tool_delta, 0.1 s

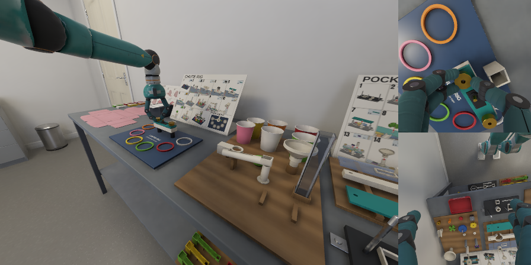R 358 -100 -208, 0 100 0, -70 0 72, 126, tips 0 -75 146, 12 74 147, -12 74 147. L -190 186 591, 1 100 0, 94 -1 33, 14, tips 0 17 144, 12 -16 146, -12 -14 146. Base. Head 46 24. Camera 270, 0 41 91, 100 0 0

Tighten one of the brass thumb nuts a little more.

R500500500i500500500m500500500 L501499499500500509486t500472484i500524488m500523489 B500500500
